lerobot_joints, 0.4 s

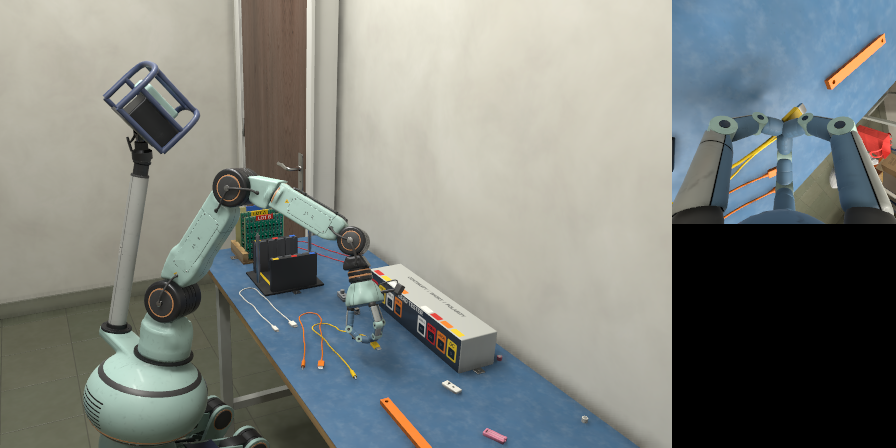R joints 61 15 91 -13 48 115, 242 -536 875, -15 -47 -87, -95 -17 25, 0, tips 0 -9 133, 5 3 131, -8 5 133. Torso joints 22. Base. Camera -724 -1490 1669, 62 71 -34, 76 -65 2
{"j1.pos": 61.4, "j2.pos": 14.9, "j3.pos": 90.7, "j4.pos": -12.7, "j5.pos": 48.1, "j6.pos": 115.0, "grip.pos": 0, "thumb_x.pos": 0.0, "thumb_y.pos": -8.9, "thumb_z.pos": 133.1, "index_x.pos": 5.2, "index_y.pos": 2.9, "index_z.pos": 131.1, "middle_x.pos": -7.6, "middle_y.pos": 5.2, "middle_z.pos": 133.5, "t1.pos": 22.3, "forward.pos": 0.0, "left.pos": 0.0, "turn_left.pos": 0.0}

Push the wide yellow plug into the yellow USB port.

{"j1.pos": 68.1, "j2.pos": 17.6, "j3.pos": 68.6, "j4.pos": 6.7, "j5.pos": 76.1, "j6.pos": 86.3, "grip.pos": 3, "thumb_x.pos": 0.0, "thumb_y.pos": 6.1, "thumb_z.pos": 121.1, "index_x.pos": -10.8, "index_y.pos": -6.1, "index_z.pos": 116.1, "middle_x.pos": 11.4, "middle_y.pos": -6.8, "middle_z.pos": 114.5, "t1.pos": 22.3, "forward.pos": 0.0, "left.pos": 0.0, "turn_left.pos": 0.0}
